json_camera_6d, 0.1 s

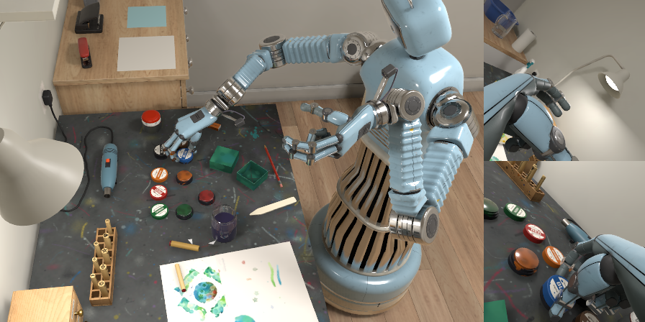R -178 -25 1614, -6 68 73, -89 30 -35, 45, tips 15 60 127, 26 121 128, 6 121 127, -9 61 60, -22 62 52. L 118 -72 1059, -92 -29 27, 40 -72 58, 92, tips 16 -34 128, 26 -142 127, 6 -142 127, -9 -63 72, -21 -61 63. Camera 1216, 4 -67 -74
{"right": {"position": [-0.178, -0.025, 1.614], "rotation": [0.455, 0.668, -0.589, -0.889, 0.296, -0.350], "gripper": 0.045, "thumb": [0.015, 0.060, 0.127], "index": [0.026, 0.121, 0.128], "middle": [0.006, 0.121, 0.127], "ring": [-0.009, 0.061, 0.060], "little": [-0.022, 0.062, 0.052]}, "left": {"position": [0.118, -0.072, 1.059], "rotation": [-0.031, -0.637, -0.770, 0.396, -0.715, 0.575], "gripper": 0.092, "thumb": [0.016, -0.034, 0.128], "index": [0.026, -0.142, 0.127], "middle": [0.006, -0.142, 0.127], "ring": [-0.009, -0.063, 0.072], "little": [-0.021, -0.061, 0.063]}}

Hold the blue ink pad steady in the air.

{"right": {"position": [-0.173, -0.040, 1.597], "rotation": [0.416, 0.675, -0.610, -0.907, 0.257, -0.335], "gripper": 0.030, "thumb": [0.019, 0.091, 0.121], "index": [0.024, 0.098, 0.124], "middle": [0.006, 0.099, 0.121], "ring": [-0.009, 0.062, 0.060], "little": [-0.021, 0.062, 0.052]}, "left": {"position": [0.106, -0.066, 1.098], "rotation": [0.005, -0.660, -0.751, 0.437, -0.674, 0.595], "gripper": 0.086, "thumb": [0.016, -0.036, 0.127], "index": [0.026, -0.138, 0.127], "middle": [0.006, -0.137, 0.127], "ring": [-0.009, -0.063, 0.072], "little": [-0.020, -0.060, 0.063]}}
